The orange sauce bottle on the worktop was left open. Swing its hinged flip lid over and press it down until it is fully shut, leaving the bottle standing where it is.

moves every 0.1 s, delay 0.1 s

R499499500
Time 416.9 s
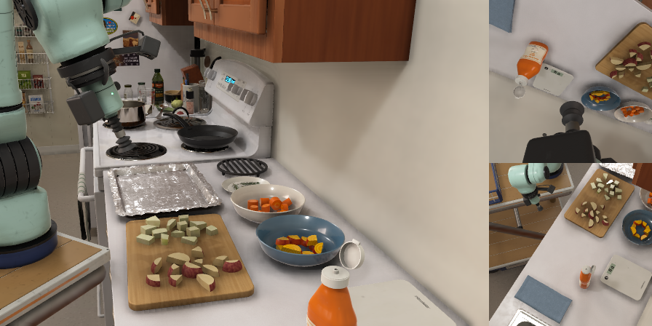C518 R462545405535593508420525555040e390475473

R506501501498499500500
R518503503494497499500
R531506505490495498500
R542508507487493498500
R547510507486492498500
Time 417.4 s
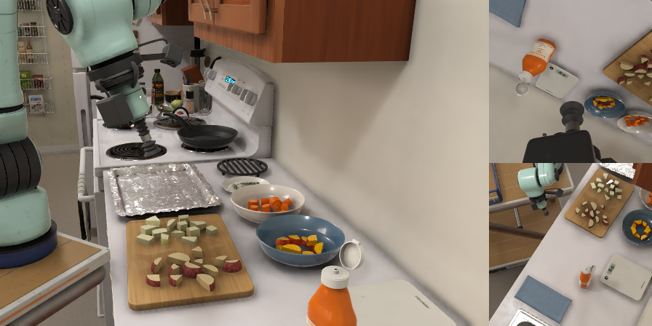C518 R472547406536593500418532547040e392476472

R548511508486492497500
R548511508486492497500
R548511508485493497500
R548512508486493497500
R548513508486493497500
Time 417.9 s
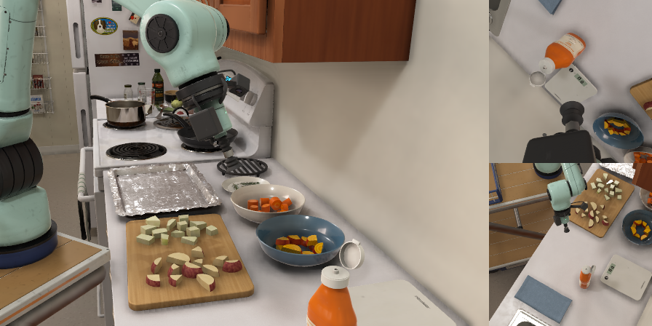C518 R500553410540589481414544524040e404478470

R548514507486493497500
R547515508487493497500e533512501
R546516507487493497500
R546517507488493497500
R545520507489494498500
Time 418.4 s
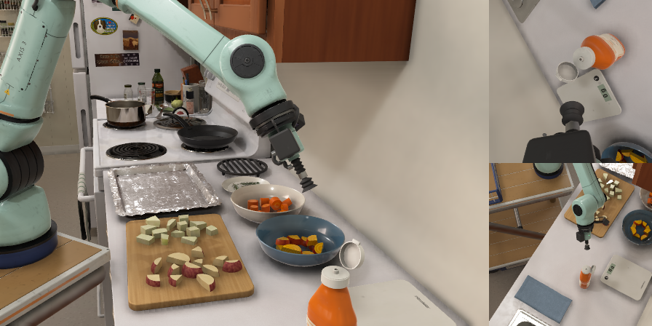C518 R527562415547581466414551501040e423485470

R544522506489495498500
R536519506491496498500
R525515504494497498500
R513509501497498498500
R504503500
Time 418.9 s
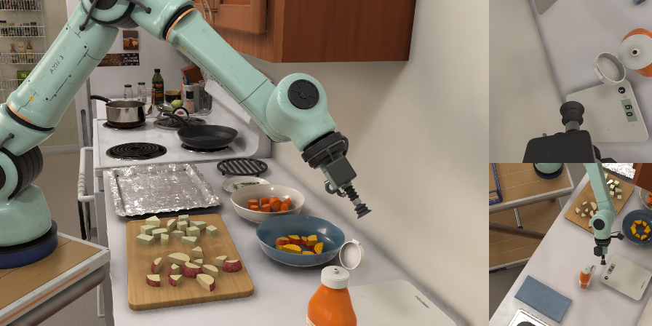C518 R546573418552574458415551486040e443496478

hold
hold
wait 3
R498497498
R497497498
hold
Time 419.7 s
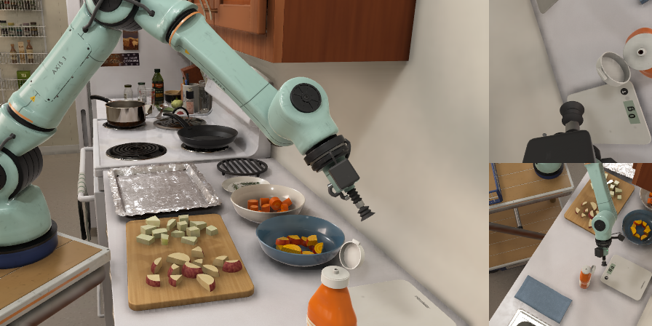C518 R547573417553574458416552485040e444497478

hold
hold
R500510496
R501521493
R499521492
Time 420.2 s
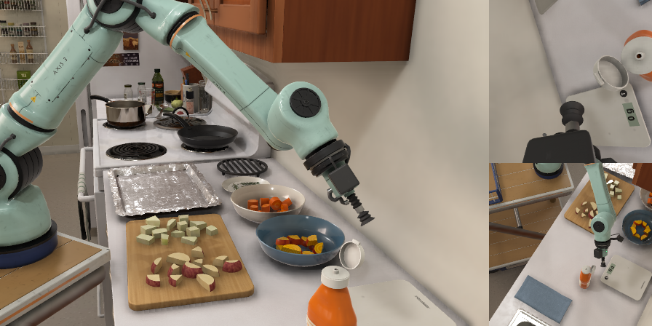C518 R547577416553574458416552486040e445498478

R495516492
R490507491
R488501491
R488496491
R489494491
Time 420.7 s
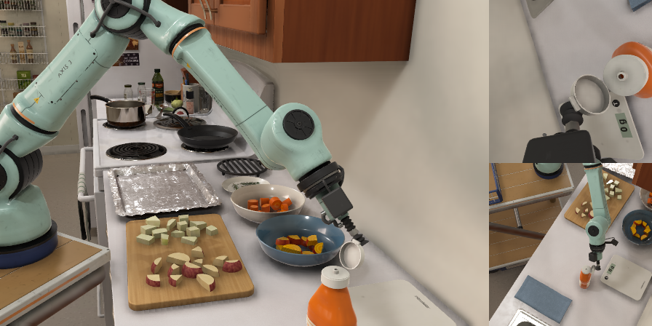C518 R544583412553574458416552485040e448501479

R490494491
R491496492
R491499492
R490501491
R490502491
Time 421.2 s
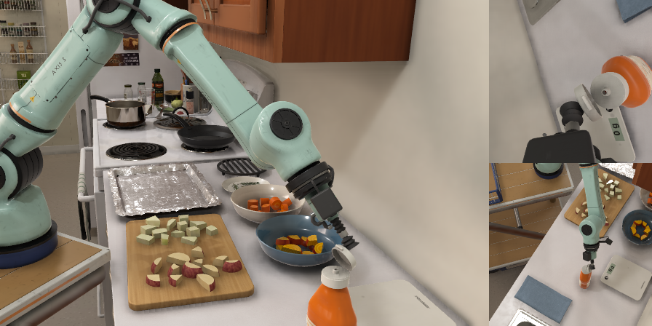C518 R539581407553574458416552485040e445498477

R491503492
R492505492
R493507492
R494506494
R496505497
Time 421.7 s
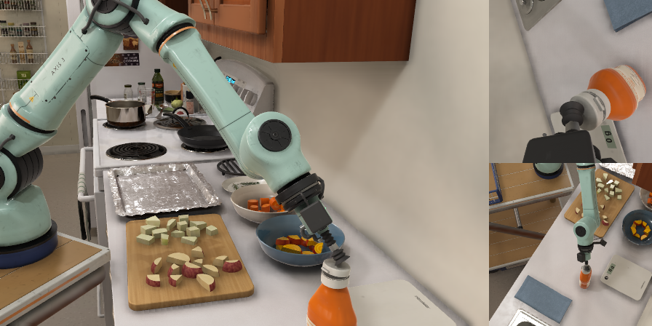C518 R535585403553574458416552485040e445499475

R497504499
R498504499
hold
hold
hold
R498491501
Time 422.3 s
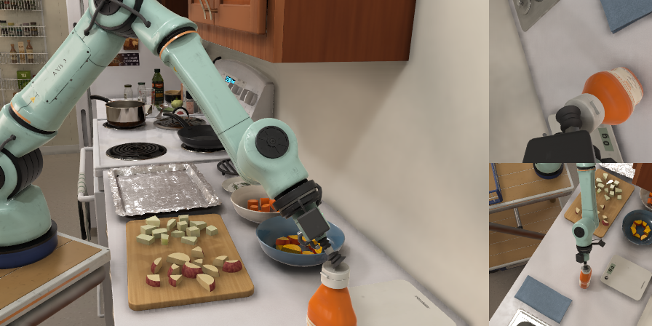C518 R534586402553574458416552485040e447500475

R496480503
R490466507e474480496
R484457511e463474497
R481460512e465477499
R484470512e472483502
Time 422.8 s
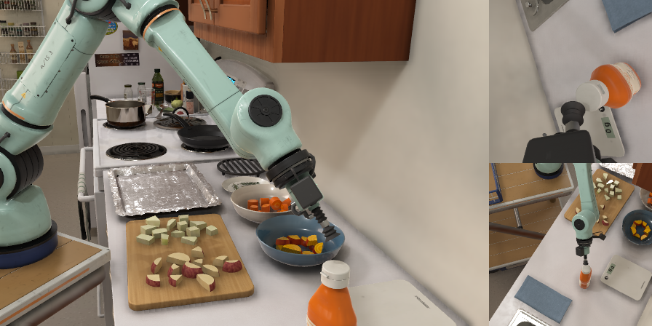C518 R531573405553574458416552486040e436492474

R490484507e485491501
Re495497500
hold
hold
hold
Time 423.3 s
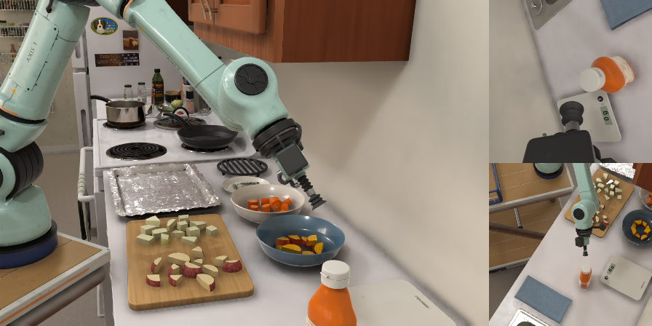C518 R527566409553574458416552485040e428487475

hold
hold
hold
hold
hold
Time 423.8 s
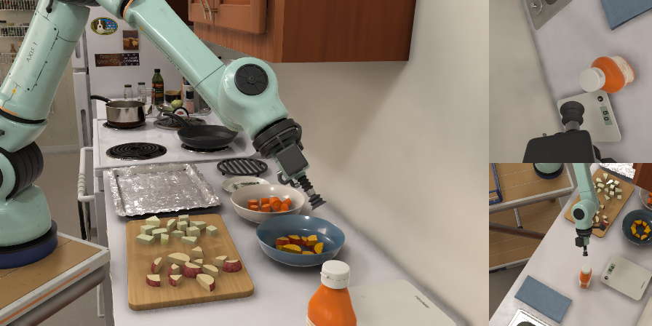C518 R527566409553574458416552485040e428487475

done
